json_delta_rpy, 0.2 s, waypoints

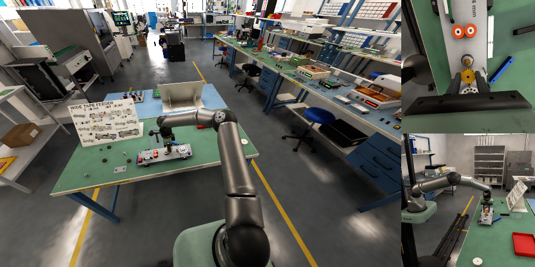R 619 210 876, 0 2 -100, 100 0 0, 34. Base. Camera 13 132 1566, 70 -16 -70, -22 -98 0

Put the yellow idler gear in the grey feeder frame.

{"arm": {"position": {"x": 0.0, "y": 0.0, "z": -4.0}, "rotation": {"roll": 0.1, "pitch": 0.1, "yaw": -0.1}, "grip": 0.22}, "base": {"forward": 0.0, "left": 0.3, "turn_left": 0.0}}
